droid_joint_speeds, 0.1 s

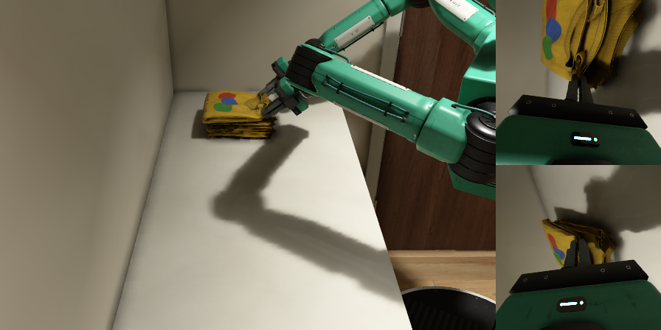R joints 110 33 -138 85 -70 6 98, 790 -192 81, 61 46 -64, -55 -33 -76, 4. L joints 100 -6 -119 76 -122 81 31, 715 -64 85, 70 32 -63, -54 -33 -77, 5. Torso joints 555. Base. Camera 13 1252 862, 42 -72 -54, -87 -50 -1

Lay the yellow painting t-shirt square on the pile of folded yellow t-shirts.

[0.04, 0.01, -0.07, 0.05, -0.01, -0.05, 0.03, 0.96, 0.00, -0.02, 0.00, 0.00, 0.00, 0.01, 0.01, 0.96, 0.000, 0.000, 0.000, 0.00]
